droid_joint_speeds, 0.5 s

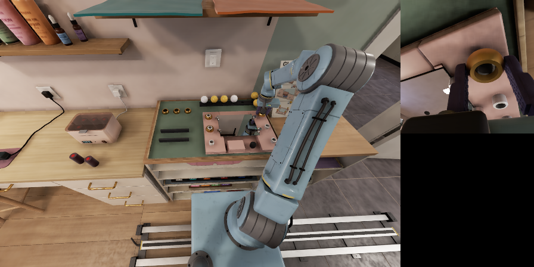R joints 29 34 15 96 -26 60 -16, 560 -169 60, 0 0 -100, -18 -98 0, 40. Torso joints 436. Base. Camera 15 181 576, 62 -3 -79, -4 -100 0

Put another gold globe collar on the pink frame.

[0.00, 0.02, -0.01, 0.02, 0.01, -0.05, 0.02, 0.57, 0.000, 0.000, 0.000, 0.000]
